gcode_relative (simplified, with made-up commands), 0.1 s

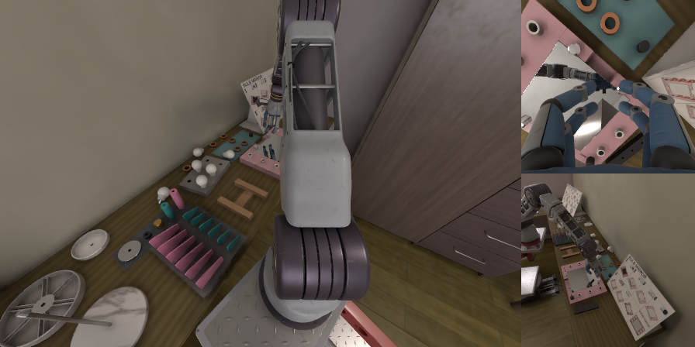R 813 -457 99, 14 10 -98, 80 -59 6, 32, tips 18 -24 146, 18 24 146, -18 24 147, -18 -24 147. Base. Camera 296 132 571, 49 -50 -72, -71 -70 0

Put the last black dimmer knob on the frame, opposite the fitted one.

G91 G1 X27.8 Y8.1 Z-6.6 A-0.6 B1.3 C3.9 S32.0
